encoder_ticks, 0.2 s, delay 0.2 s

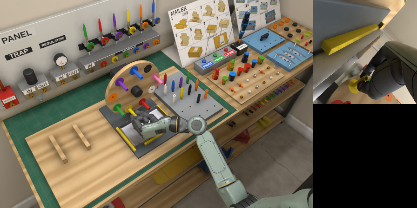R joints 85 13 101 61 -60 -154, 305 -633 892, 33 -94 -3, 91 33 -25, 0, tips 19 43 148, 21 69 150, 8 54 76, -13 51 68. Torso joints 513. Base. Camera 517 27 1732, -28 -61 -74, -92 39 3
3013,2201,3200,2742,1362,295,0,19,43,148,21,69,150,8,54,76,-13,51,68,513,0,0,2048

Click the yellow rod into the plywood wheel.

3012,2209,3191,2742,1364,293,0,21,60,143,25,51,144,8,54,75,-13,50,68,513,0,0,2048
